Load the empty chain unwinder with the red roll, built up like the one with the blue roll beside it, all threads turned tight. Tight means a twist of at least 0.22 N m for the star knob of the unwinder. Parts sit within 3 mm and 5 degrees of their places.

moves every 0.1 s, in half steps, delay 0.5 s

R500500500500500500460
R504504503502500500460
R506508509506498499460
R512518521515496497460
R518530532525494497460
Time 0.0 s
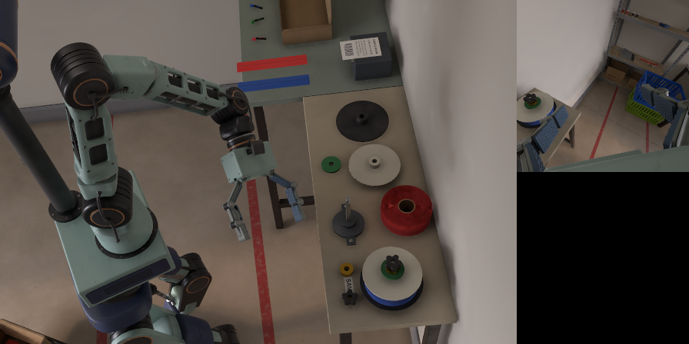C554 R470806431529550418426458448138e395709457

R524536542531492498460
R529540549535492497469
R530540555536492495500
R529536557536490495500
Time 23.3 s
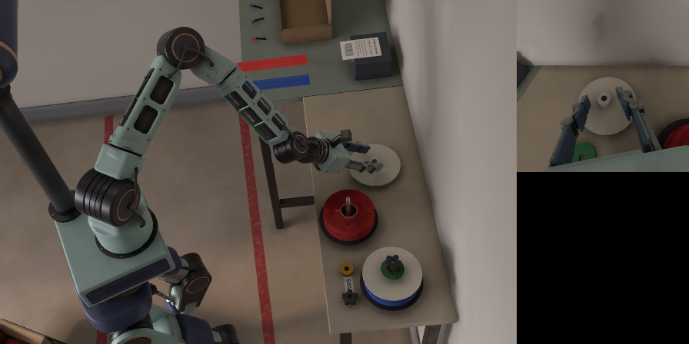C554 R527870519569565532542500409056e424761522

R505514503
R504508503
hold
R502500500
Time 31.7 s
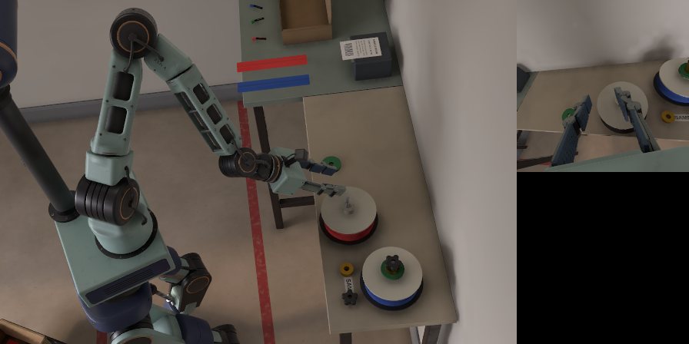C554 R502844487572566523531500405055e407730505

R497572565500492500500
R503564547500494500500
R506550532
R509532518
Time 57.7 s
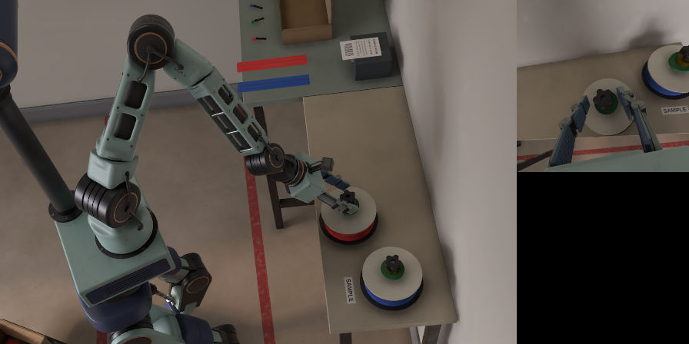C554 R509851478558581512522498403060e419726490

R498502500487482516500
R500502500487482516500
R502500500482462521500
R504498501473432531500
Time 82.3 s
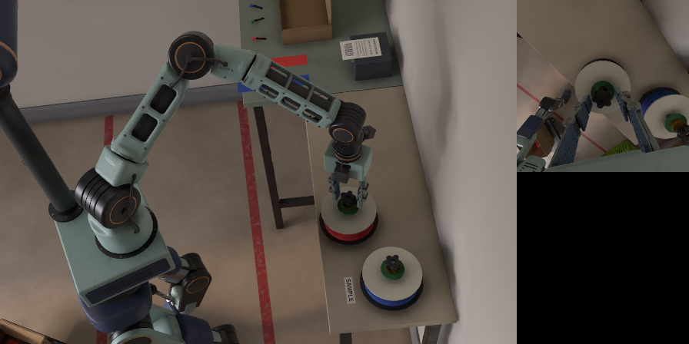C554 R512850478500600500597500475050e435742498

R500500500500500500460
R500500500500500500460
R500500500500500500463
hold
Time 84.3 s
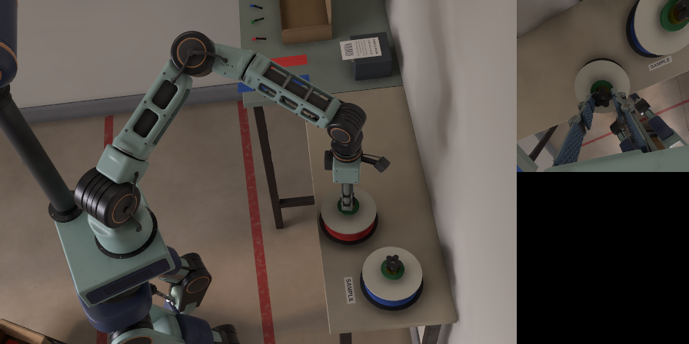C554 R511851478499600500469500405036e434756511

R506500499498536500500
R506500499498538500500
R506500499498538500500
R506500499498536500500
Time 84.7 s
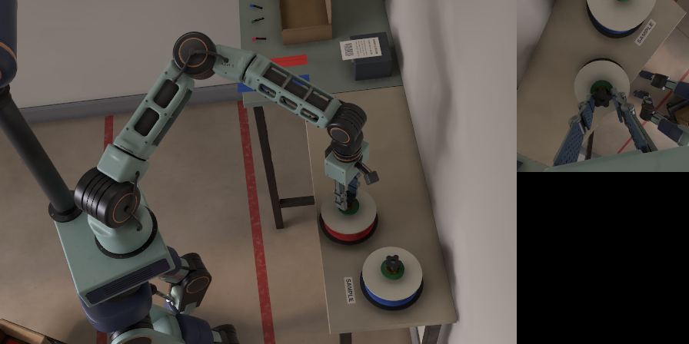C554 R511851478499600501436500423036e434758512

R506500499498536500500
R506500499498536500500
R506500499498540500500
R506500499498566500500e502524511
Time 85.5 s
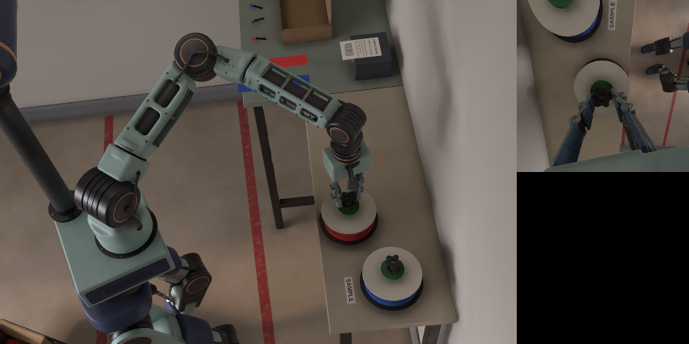C554 R511851478500600501404500472036e434762515

R505500497500612500500
R505500497500612500500
R505500497500610500500
R503500496500610500500
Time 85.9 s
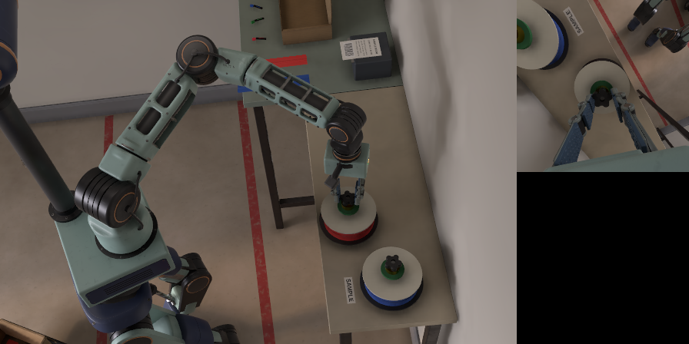C554 R511851478500600501405500531036e434766517

R503500496500606500500e505524505
R503500496500582500500
R503500496500554500514
R502500498500528500500
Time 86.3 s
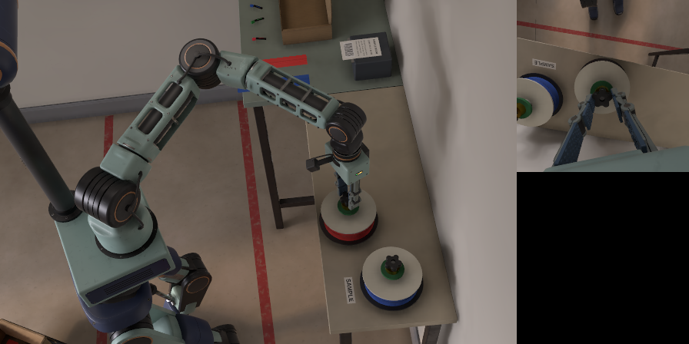C554 R511851478500600500469500595036e435773520

hold
hold
R498500500
hold
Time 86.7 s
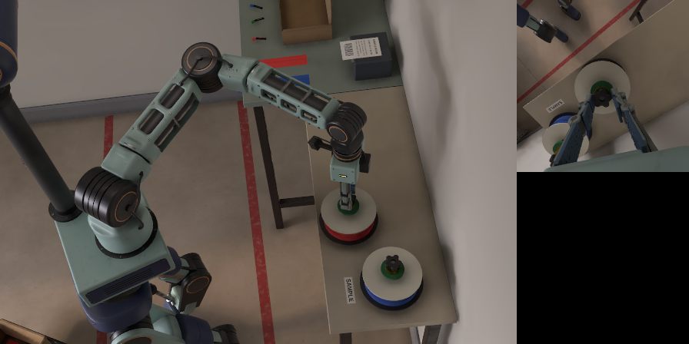C554 R511851478500600500536500593036e435776521

hold
hold
R500500500500468500500
R500500500500432500500
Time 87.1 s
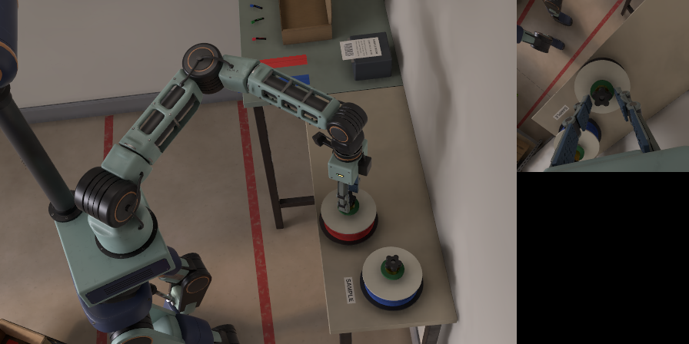C554 R512851478500600500543500590050e435777521

R500500500500406500500e503490495
R500500498500396500500
R500500500500392500500
R500500500500390500500
R500500500498388500500
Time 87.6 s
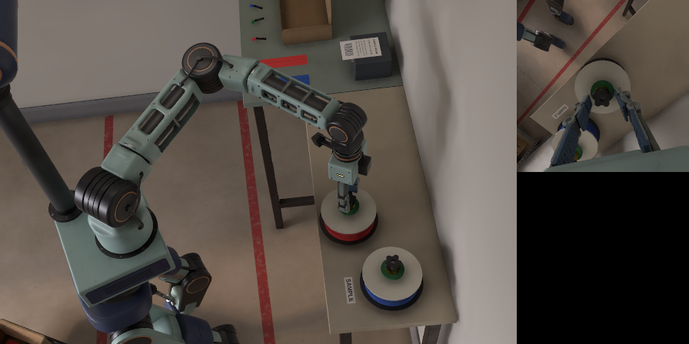C554 R512851478500600500527500596050e435775520

R500500500500388500500e500480492
R500500500500390500500
R500500500500390500500
R500498500500388500500
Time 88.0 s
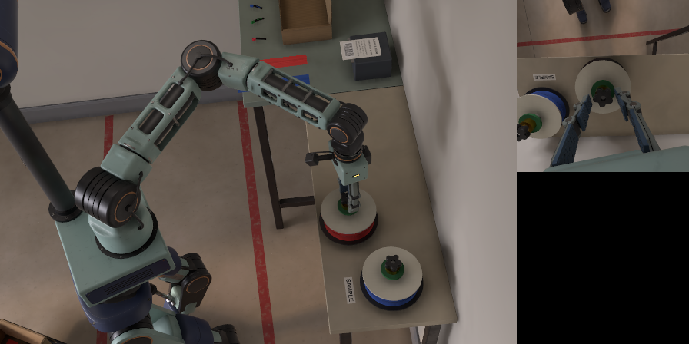C554 R512851478500600501452499588050e435771519

R500500500500390500500e498478489
R500500500500390500500
R500500500500392500500
R500500500500390498500
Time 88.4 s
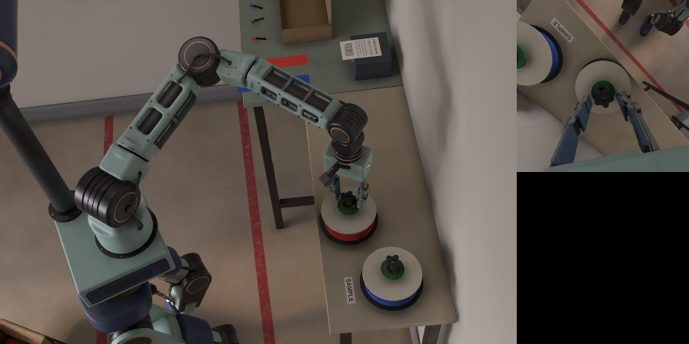C554 R512851478500600501403500522050e435765516

R500500500500390498500
R498500500500390500500e499476484
R500500500500390500500
R500500500500390500500
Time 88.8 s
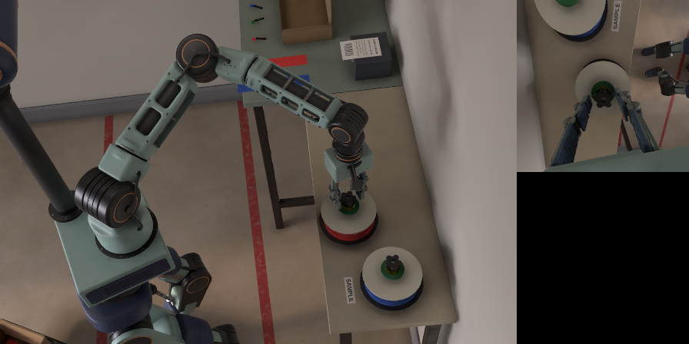C554 R512851478499600500418500443050e435760513

R500498498500390500500
R500498500500390500500
R500500500500390500500
R500500500500392500500
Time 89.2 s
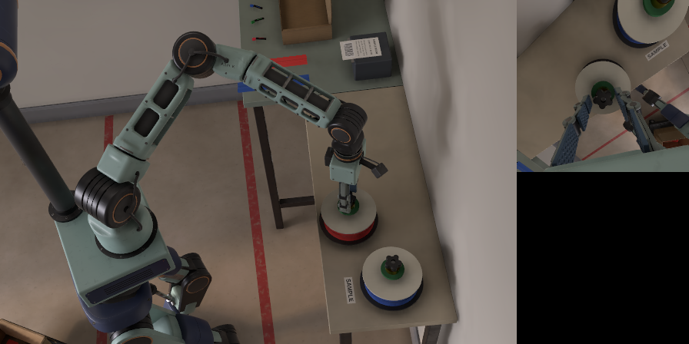C554 R511851478500600500488500401050e435754509

R500500500500396500500e501478476
R500500500500418500500
R500500500500446500500
R500500500502472500500
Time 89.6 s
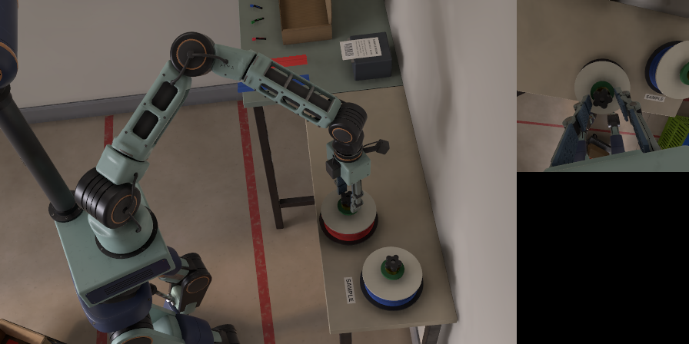C554 R512851478500600500557500418050e435749505

hold
R500500500500500500500
R500500500500502500460
R500500500500500500460
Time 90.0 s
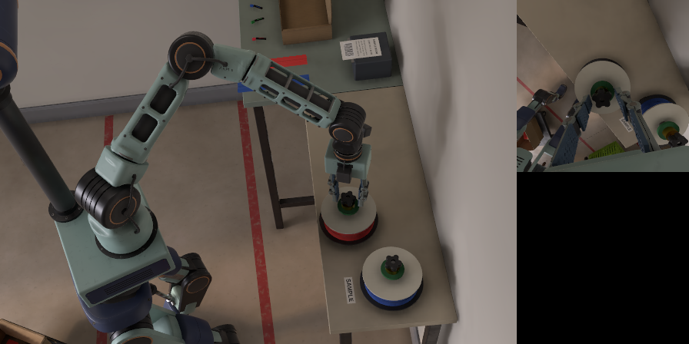C554 R512851478500600499598500482050e435743499

R500500500500500500460
R500500500500500500460
hold
hold
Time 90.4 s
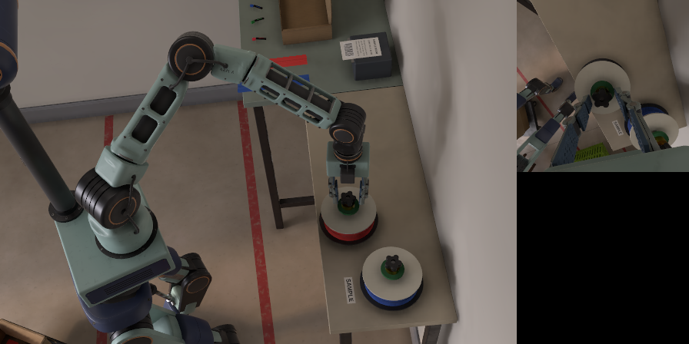C554 R512851478500600500599500489050e435743498

hold
hold
R500500500500514500500
R500500500500532500500
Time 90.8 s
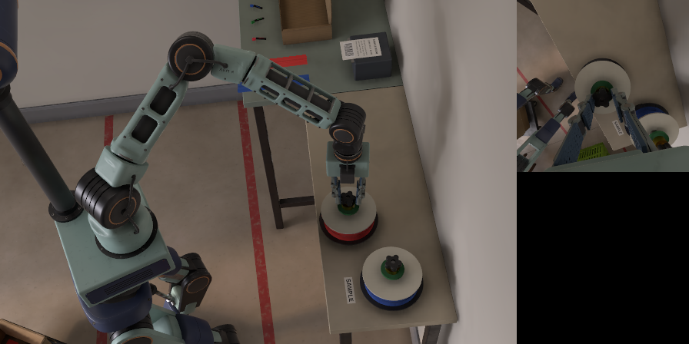C554 R512851478500600500599500489036e435743498

R500500500500564500500
R500500500500594500500
R502500500500606500500
R502500500500610500500e497532534
R502500500500608500500
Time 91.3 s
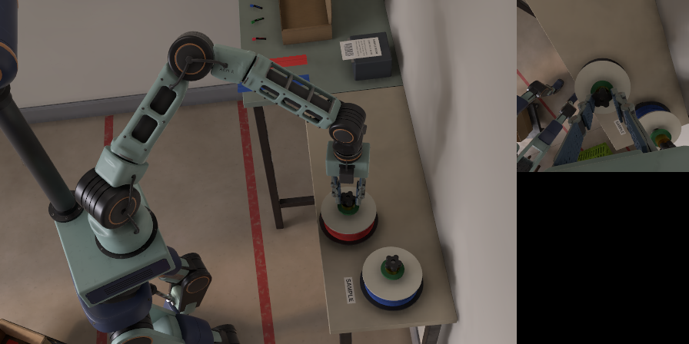C554 R512851478500600500598500482036e435743498

R502500502498610500500
R504500501498610500500
R504500501500610500500
R504500501500608500500
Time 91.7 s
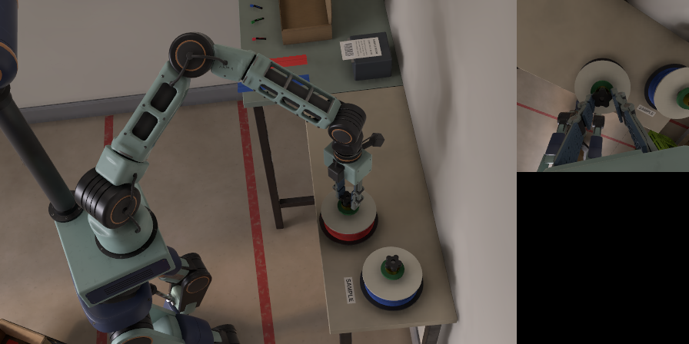C554 R511851478500600500565501424036e435747503

R504500501500610500500
R506500501498608500500e502534521
R506500501498608500500
R506500499500608500500
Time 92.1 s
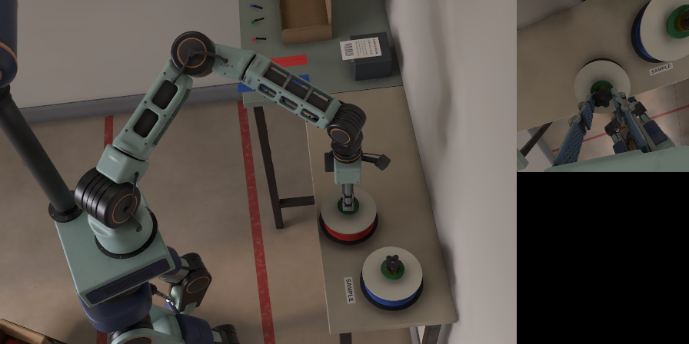C554 R511851478500600500488500401036e434753509

R506500499500610500500
R506500499498608500500e503532515
R506500499498610502500
R507500497500610500500
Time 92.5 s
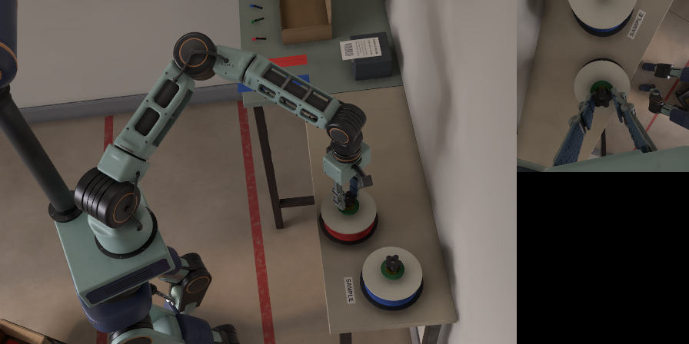C554 R511851478500600501414500449036e434761514

R505498497500608500500e504528509
R505498497500608500500
R505498497500604500500
R505498497500588500500
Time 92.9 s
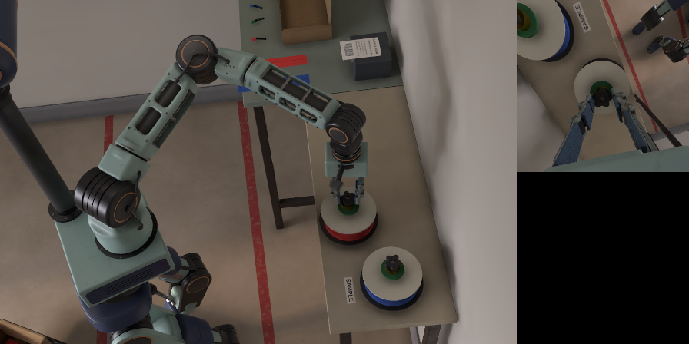C554 R511851478500600501402500519036e434765517

R503498496500568500500
R503498496500552500500
R503498496500538500500
R503498496500528500500e504510501
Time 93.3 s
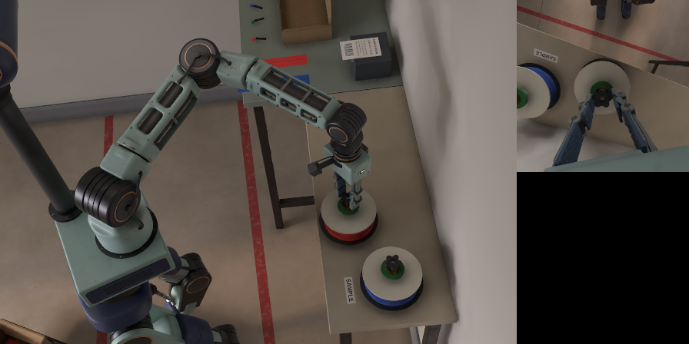C554 R511851478500600500455500589036e435772520

R503498496500520500500
R503498496500512500500
hold
hold
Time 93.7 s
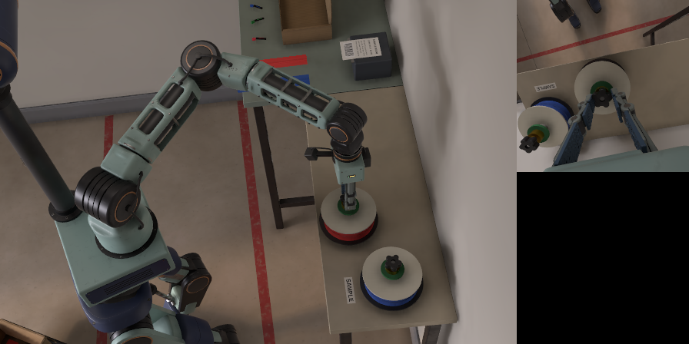C554 R511851478500600500490500600036e435774520

R503498496500502500524
hold
hold
R498500500500502500500
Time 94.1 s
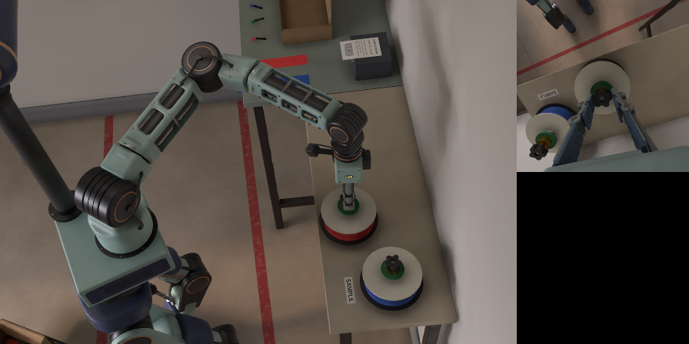C554 R511851478500600500501500600036e435775520

hold
hold
R500498500
R500488500
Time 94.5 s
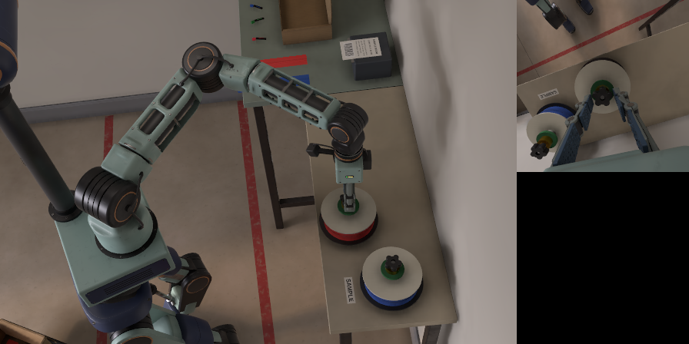C554 R512851478500600500502500600056e435775520

R498470500
R490442498
R480422496
R471424494
R465440493
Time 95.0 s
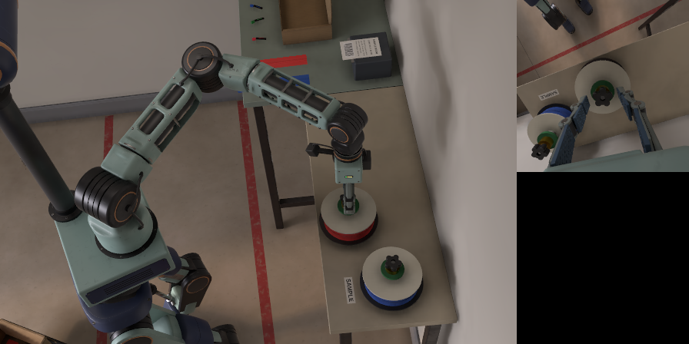C554 R512851478500600500503500600060e435774520

R471462494e480484506
R478478496
R490492498
hold
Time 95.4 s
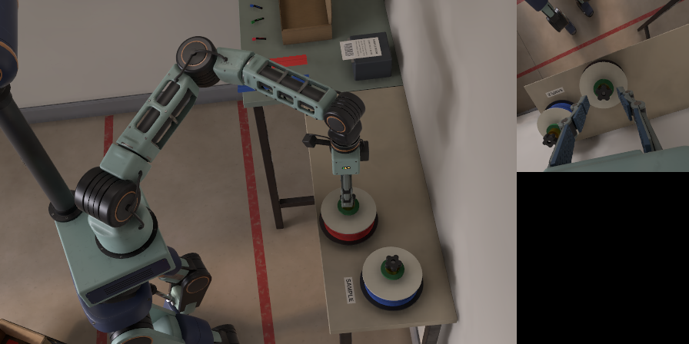C554 R510840477500600500503500600060e433769520

hold
hold
hold
hold
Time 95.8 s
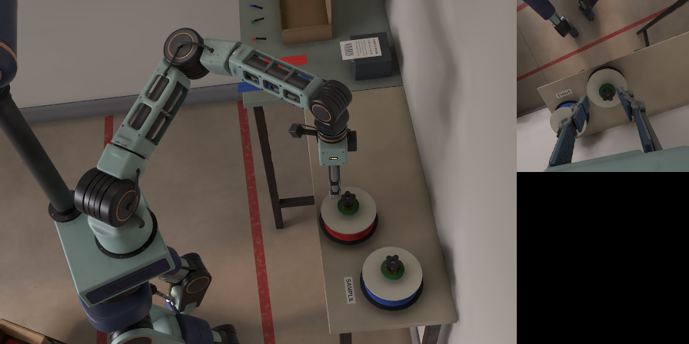C554 R503830476500600501503499600060e428764521

hold
hold
hold
hold
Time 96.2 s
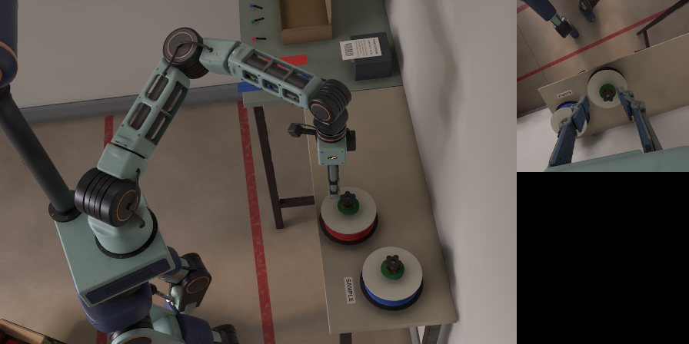C554 R503830476500600500503500600060e428764521

hold
hold
hold
hold
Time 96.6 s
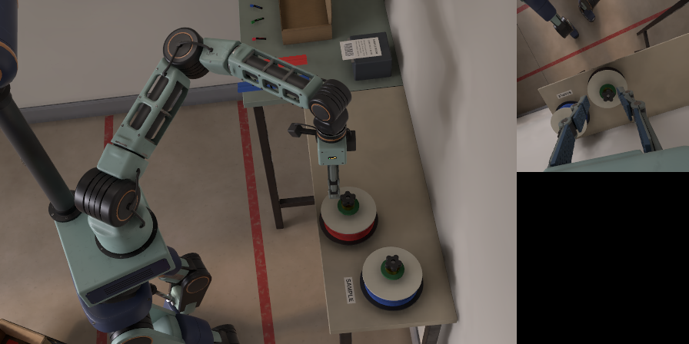C554 R503830476500600500503500600060e428764521

hold
hold
hold
hold
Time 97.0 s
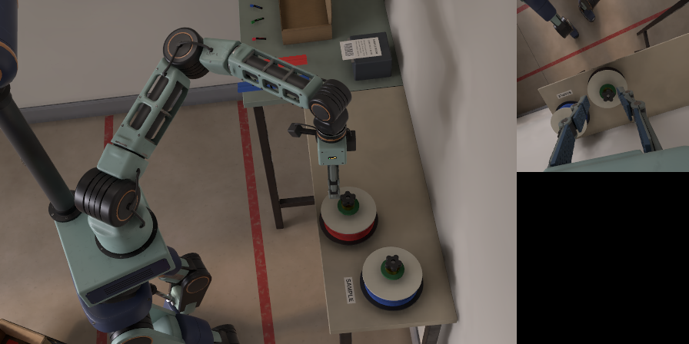C554 R503830476500600500503500600060e428764521

done
